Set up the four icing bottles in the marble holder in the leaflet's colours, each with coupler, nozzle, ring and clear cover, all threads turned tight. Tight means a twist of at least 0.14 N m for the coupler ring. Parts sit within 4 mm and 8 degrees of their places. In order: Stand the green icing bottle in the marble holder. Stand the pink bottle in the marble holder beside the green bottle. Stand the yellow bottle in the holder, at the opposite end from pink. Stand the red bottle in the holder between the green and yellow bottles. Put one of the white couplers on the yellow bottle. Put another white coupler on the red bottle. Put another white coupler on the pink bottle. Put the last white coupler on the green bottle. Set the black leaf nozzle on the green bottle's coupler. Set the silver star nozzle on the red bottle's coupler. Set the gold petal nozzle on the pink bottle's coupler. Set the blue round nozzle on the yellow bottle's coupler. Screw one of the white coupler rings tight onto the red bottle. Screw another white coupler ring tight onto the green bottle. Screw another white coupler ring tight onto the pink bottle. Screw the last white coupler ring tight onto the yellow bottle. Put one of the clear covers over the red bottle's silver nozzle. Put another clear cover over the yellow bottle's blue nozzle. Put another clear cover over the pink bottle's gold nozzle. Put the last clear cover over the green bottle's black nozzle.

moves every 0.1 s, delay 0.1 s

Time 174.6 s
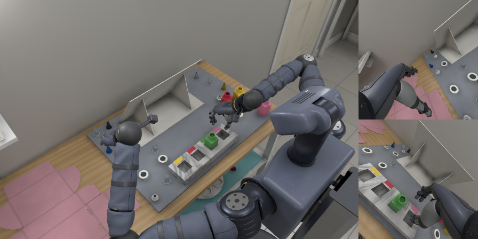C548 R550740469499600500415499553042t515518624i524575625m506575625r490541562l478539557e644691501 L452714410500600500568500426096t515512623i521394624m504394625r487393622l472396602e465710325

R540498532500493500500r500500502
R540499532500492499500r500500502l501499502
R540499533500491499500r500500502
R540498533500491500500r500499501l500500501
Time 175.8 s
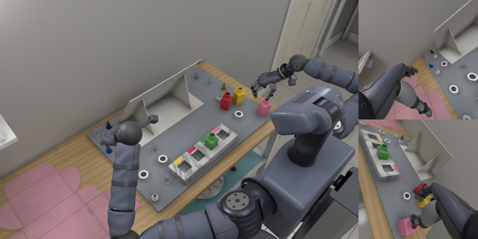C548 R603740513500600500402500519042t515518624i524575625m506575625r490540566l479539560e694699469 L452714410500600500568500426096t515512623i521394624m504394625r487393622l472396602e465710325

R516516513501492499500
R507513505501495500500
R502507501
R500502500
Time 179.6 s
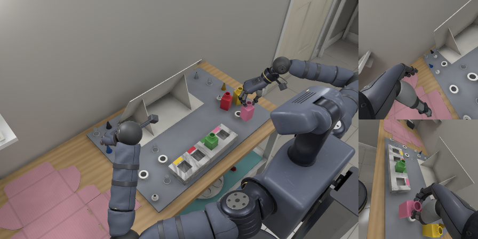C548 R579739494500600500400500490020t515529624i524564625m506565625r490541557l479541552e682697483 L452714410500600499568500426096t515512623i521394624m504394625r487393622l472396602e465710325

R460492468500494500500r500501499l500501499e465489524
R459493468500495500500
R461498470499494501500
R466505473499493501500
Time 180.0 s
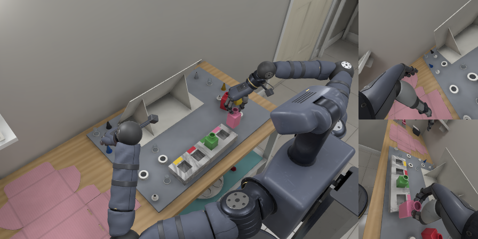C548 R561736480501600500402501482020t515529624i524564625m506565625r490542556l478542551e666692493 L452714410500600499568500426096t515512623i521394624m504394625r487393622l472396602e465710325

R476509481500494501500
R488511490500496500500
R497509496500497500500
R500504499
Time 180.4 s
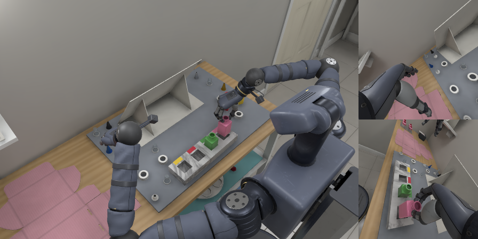C548 R553740473501600500404501474020t515529624i524564625m506565625r490542556l478542551e653692498 L451714410500600499568500426096t515512623i521394624m504394625r487393622l472396602e465710325

hold
hold
R501504501501503501500
R501509501501505501500
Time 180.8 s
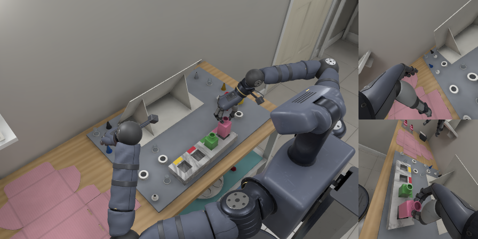C548 R553742473500600501403500475020t515529624i524564625m506565625r490542556l478542551e653693498 L452714410500600500568500426096t515512623i521394624m504394625r487393622l472396602e465710325

R501512500
R501514500500502501500
R501515500
R500514500e500501500
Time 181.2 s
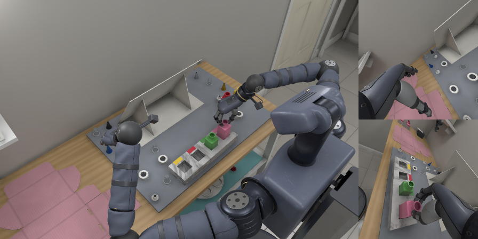C548 R553747473499600500402499478020t515529624i524564625m506565625r490542556l478542551e654694498 L452714410500600499568500426096t515512623i521394624m504394625r487393622l472396602e465710325

R500511500
R500507499
R500504499
R500501500
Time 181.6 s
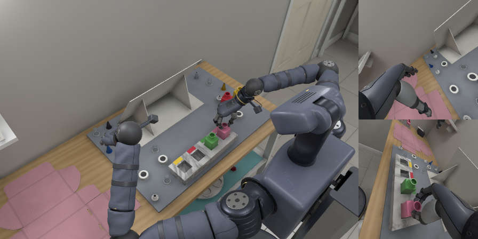C548 R553752473499600501402499478020t515529624i524564625m506565625r490542556l478542551e654695498 L452714410500600499568500426096t515512623i521394624m504394625r487393622l472396602e465710325

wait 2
Rt502509498i499495499m500496499
Rt500501500i500500501m500499500
Rt500498500i500501500m500501500
Rt500497500i500502500m500503500
R501496500t500497499i500504499m500504499
R501488500t500492500i500508500m500508500r500499502l500499501
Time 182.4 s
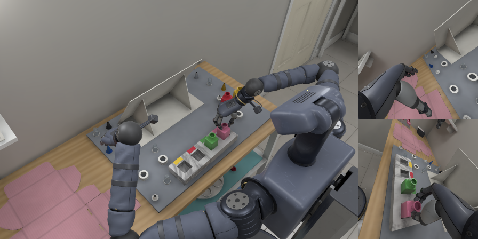C548 R553752473499600501402499478026t515526625i524567626m506568625r490542556l478542551e654695498 L452714410500600500568500426096t515512623i521394624m504394625r487393622l472396602e465710325

R501476502501503500500i500508500m500507500r500497503l501497503
R502467506500506500500r500499506l500499504
R508466518500509500500r500500504l500499503
R513471532500510499500r500500503l500501504
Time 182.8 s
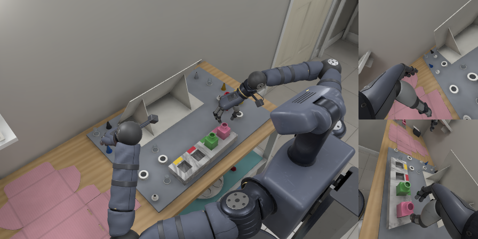C548 R554740476499600501401499484041t515519625i524575626m506575625r490540561l478540554e655693498 L452714410500600500568500426096t515512623i521394624m504394625r487393622l472396602e465710325

R517481541499510499500r500500502l501499504
R519490545499509500500r500500502l501499504
R520496546500508500500r500500502
R520499546500508500500r500500502
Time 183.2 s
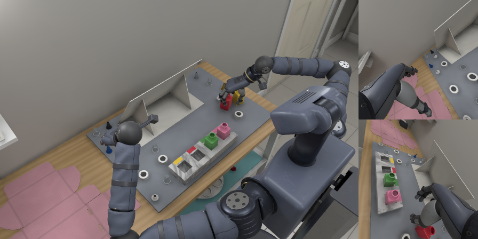C548 R561733494499600500400499499042t515519625i524575626m506575625r490540564l479539559e664692494 L452714410500600500568500426096t515512623i521394624m504394625r487393622l472396602e465710325

R519500546500509500500r500500502e512500493
R519500546500509499500
R520501546501508499500
R520503546501508500500
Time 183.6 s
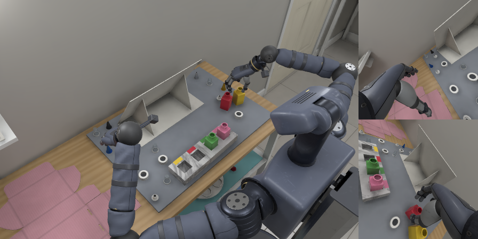C548 R571733517500600500401500513042t515519625i524575626m506575625r490540566l479539560e670693491 L452714410500600500568500426096t515512623i521394624m504394625r487393622l472396602e465710325

R519508545500509500500
R518514542500509500500
R513522532501510500500
R509527521501510500500
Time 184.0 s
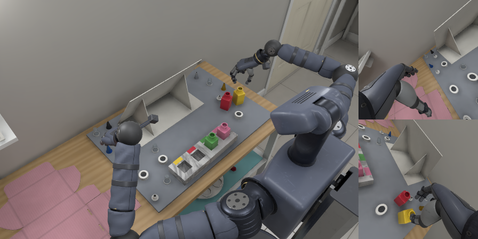C548 R578739535500600500404500527042t515519625i524575626m506575625r490540566l479539560e670695491 L452714410500600500568500426096t515512623i521394624m504394625r487393622l472396602e465710325

R505523510500507500500
R502516503500504500500
R500508500
hold
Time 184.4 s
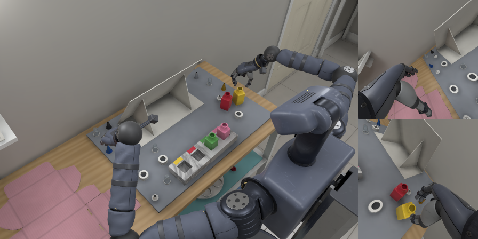C548 R579747538500600500406500534042t515519625i524575626m506575625r490540566l479539560e671696491 L452714410500600500568500426096t515512623i521394624m504394625r487393622l472396602e465710325

hold
R499503500t500501500i500499500
R499508500t500506499i500497500m500498500r500500499l500500499
R500513500t500501500i500498500r499500500l500501500
R500515500r500500501l500501500e499500501
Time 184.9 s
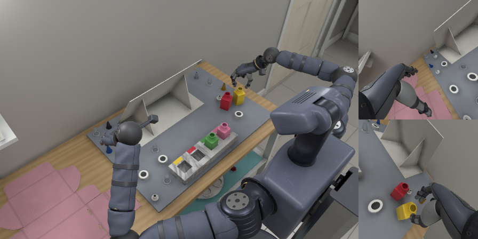C548 R579749537500600500406500534037t515522624i524574625m506574625r490540566l479539559e670697491 L452714410500600500568500426096t515512623i521394624m504394625r487393622l472396602e465710325

R500513500r500500501l500500501e498499502
R500510500
hold
R500501500
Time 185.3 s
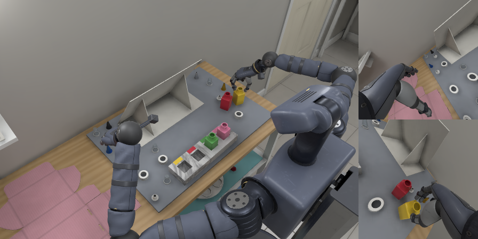C548 R579754538500600500406500534038t515520625i524573625m506574625r490540566l479539560e670697491 L452714410500600500568500426096t515512623i521394624m504394625r487393622l472396602e466709325

Rl500500499
hold
Rt500505500i500495500m500496500
Rt500506500
Rt500506500i500494500m500495500
Rt500505500i500494500m500496500
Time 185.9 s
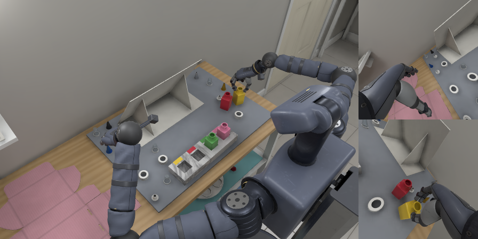C548 R579755538500600500406500534031t515524625i524569626m506570625r490540566l478539559e670697491 L452714410500600500568500426096t515512623i521394624m504394625r487393622l472396602e466709325

Rt500505500i500494500m500496500
Rt500500499i500494500m500496501
Ri500500499m500496500
Rm500495500
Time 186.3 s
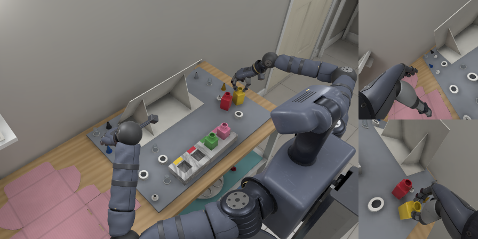C548 R579754538500600500406500534024t515526625i524565626m506566625r490540566l478539559e670697491 L452714410500600500568500426096t515512623i521394624m504394625r487393622l472396602e466709325

Rt500501500
Rt501507499i499495500m500497499r500500499
R501500500500500499500t501511498i499492499m500496498r500500497l501500497
Rt501509498i499494499m500497498
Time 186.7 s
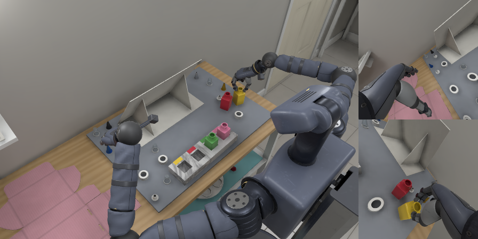C548 R579754538500600500406500534023t515525624i524564625m506563626r490540566l478539559e670697491 L452714410500600500568500426096t515512623i521394624m504394625r487393622l472396602e466709325

R500499500t501510498m500496498r500500497
R500493500t501512497i499494498m499495498r500500497l501501498
R500485500t501513497r500500497l501501498
R500470499500499500500t501514497i499493498r500500497l500500498
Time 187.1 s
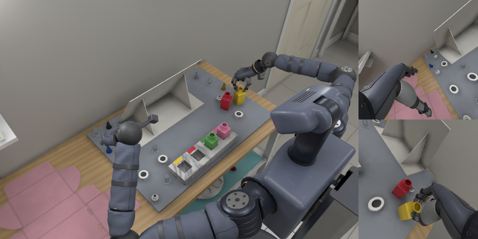C548 R579754538501600500406501534022t515526624i524563625m506563625r490540562l479539556e670697491 L452714410500600499568500426096t515512623i521394624m504394625r487393622l472396602e466709325

R499457498500498500500m500494498r500500497l500500498
R497449496500497500500t501515496i499492498m500493497l500500498
R494447492500496500500t501516495i498491497r500501498l500501498
R488452483500496500500r500501498e493488503
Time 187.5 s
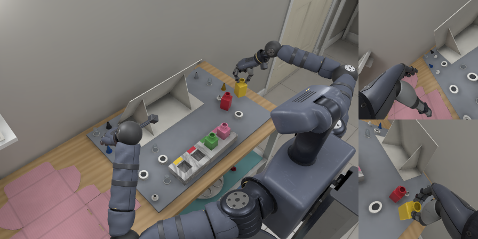C548 R579737537500600500405500532021t515527624i524563626m506563625r490540559l479540553e670694491 L452714410500600499568500426096t515512623i521394624m504394625r487393622l472396602e466709325

R481460472500496500500l500501499e492485503
R475472463500496500500r500501499l500501499e491489504
R471483457500496500500
R470493455499497500500
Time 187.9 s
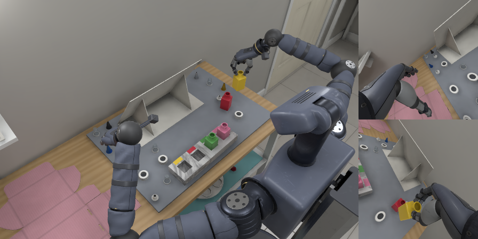C548 R569719523500600500403500525021t515527624i524563625m506563625r490541557l478541551e665688493 L452714410500600500568500426096t515512623i521394624m504394625r487393622l472396602e465710325

R470498455499497500500r499501499
R469500454500497500500
R469500454500497500500e477489508
R469499454500497500500e474487508
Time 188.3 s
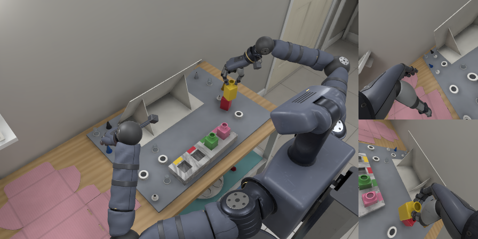C548 R558718506500600500402500521021t515527624i524563625m506563625r490542556l478542551e659687496 L452714410500600499568500426096t515512623i521394624m504394625r487393622l472396602e465710325

R469499454500497500500e470488508
R469500454499497501500e466489507
R469499454499497501500e464488506
R470499454500497500500e459486504
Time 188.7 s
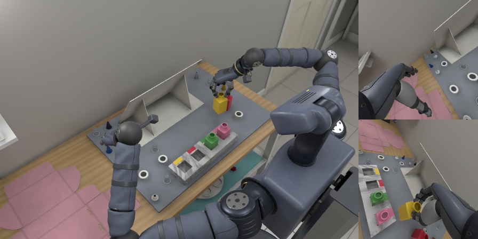C548 R543718483500600500401500516021t515527624i524563625m506563625r490542556l478542551e642680499 L452714410500600499568500426096t515512623i521394624m504394625r487393622l472396602e465710325

R470499454500497500500e456487502
R469500454500497500500e454487499
R469500454500497500500e453486496
R470499454500497500500e452488493
